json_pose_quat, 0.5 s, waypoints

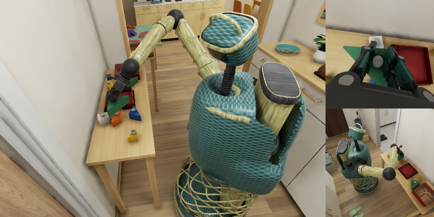R 657 0 193, 60 16 -78, 25 -97 -1, 26. Base. Camera 104 673 775, 26 -72 -65, -95 -30 -5
{"arm": {"position": [0.657, 0.000, 0.193], "rotation": [0.045, -0.937, -0.120, -0.325], "gripper": 0.026}, "base": [0.000, 0.000, 0.000]}

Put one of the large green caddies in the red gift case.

{"arm": {"position": [0.710, -0.102, 0.184], "rotation": [-0.052, -0.933, 0.151, -0.322], "gripper": 0.016}}
